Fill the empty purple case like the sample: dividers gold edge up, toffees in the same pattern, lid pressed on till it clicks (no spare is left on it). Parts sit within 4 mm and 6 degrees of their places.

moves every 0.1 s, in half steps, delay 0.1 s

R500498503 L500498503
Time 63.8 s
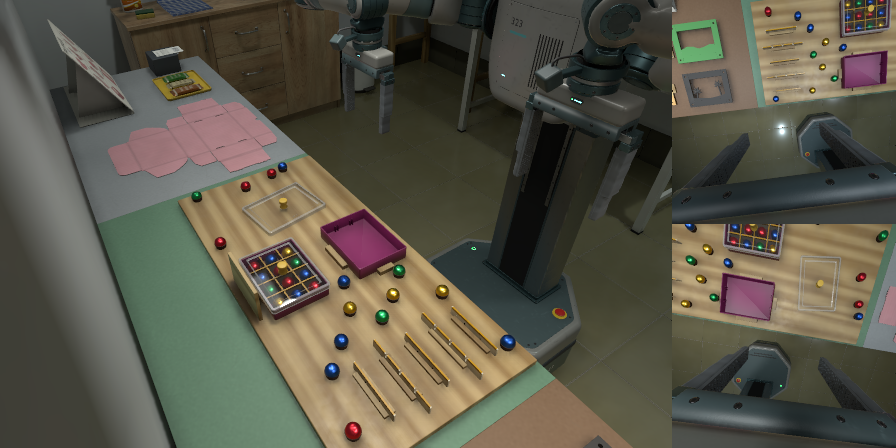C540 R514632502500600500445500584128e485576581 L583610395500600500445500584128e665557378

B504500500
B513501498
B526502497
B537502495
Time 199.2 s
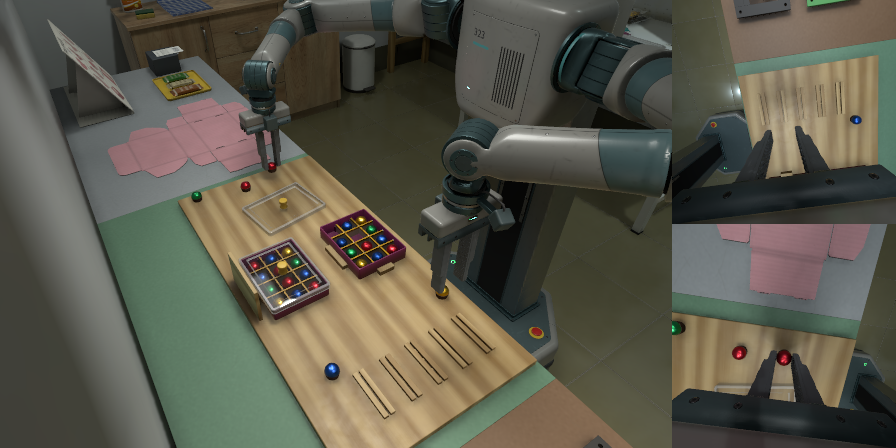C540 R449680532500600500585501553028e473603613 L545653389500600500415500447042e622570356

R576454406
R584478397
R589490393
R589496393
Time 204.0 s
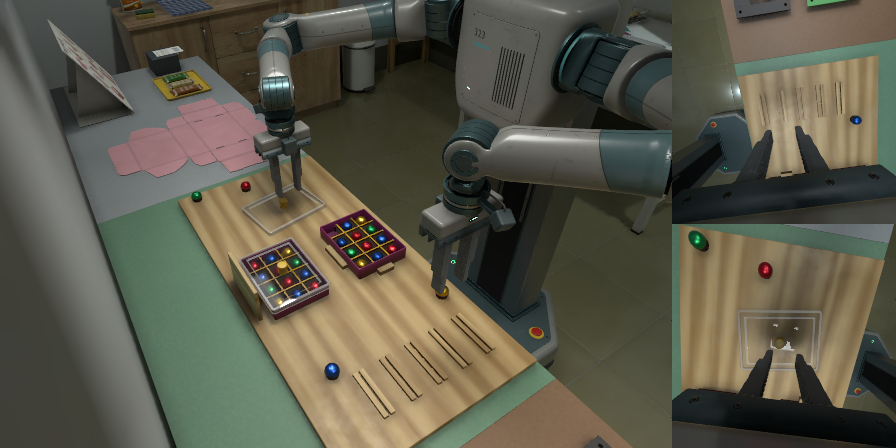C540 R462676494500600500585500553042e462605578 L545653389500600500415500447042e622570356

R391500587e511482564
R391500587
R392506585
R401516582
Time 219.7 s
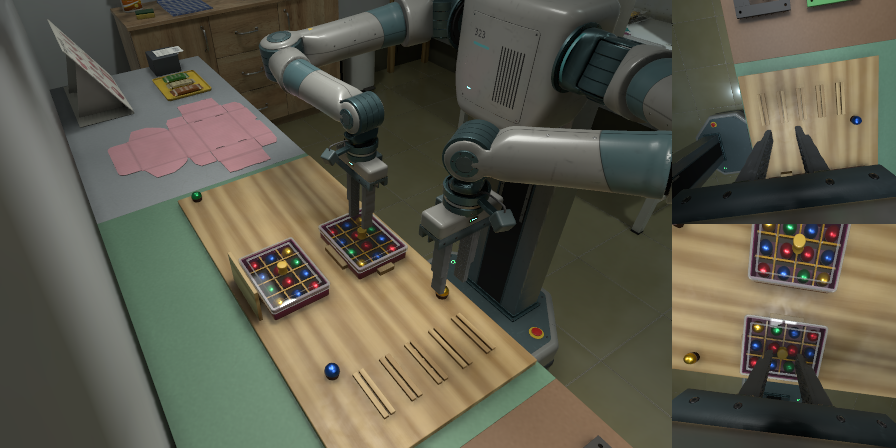C540 R508669456499600500448500585042e466601529 L545653389500600500415500447042e622570356

R462408523
R466434521
R477462514501500498500
hold
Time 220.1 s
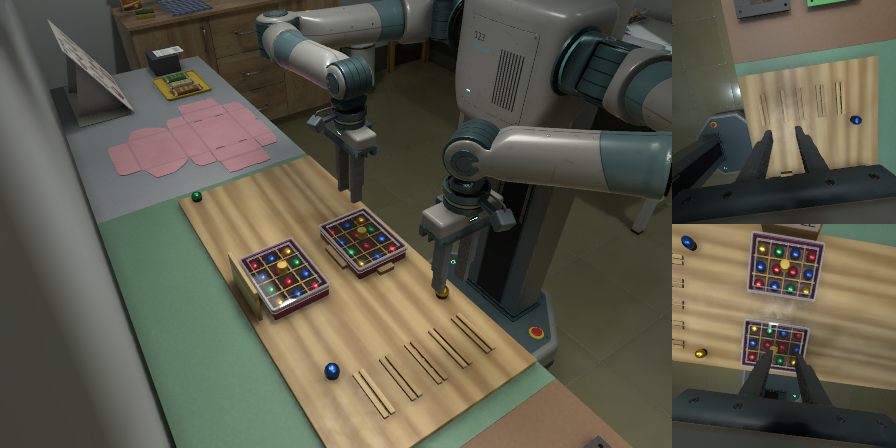C540 R502654459499600500448500585042e464591534 L545653389500600500415500447042e622571356

R498494503
hold
hold
hold
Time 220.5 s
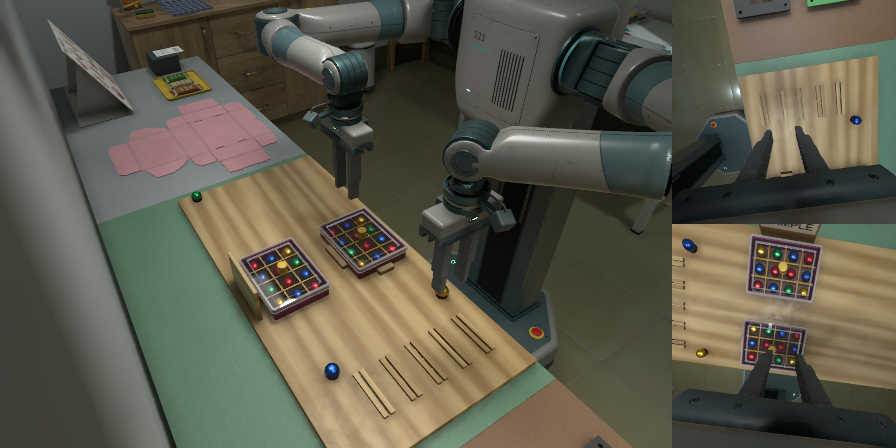C540 R501653459500600500448500585042e463589535 L545653389500600500415500447042e622571356

hold
hold
hold
hold
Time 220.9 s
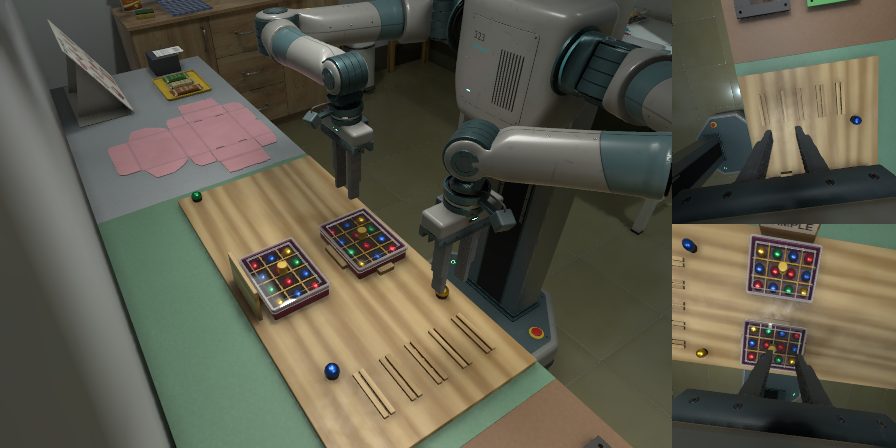C540 R501653459500600500448500585042e463589535 L545653389500600500415500447042e622571356

hold
hold
hold
hold
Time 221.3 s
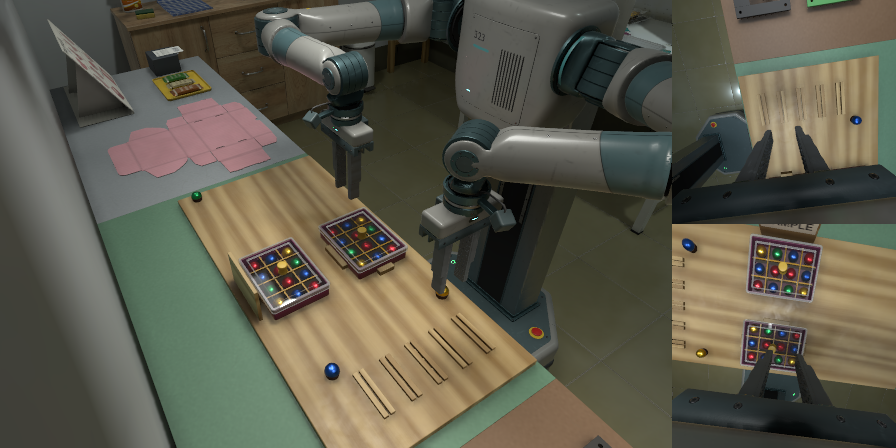C540 R501653459500600500448500585042e463589535 L545653389500600500415500447042e622571356

done
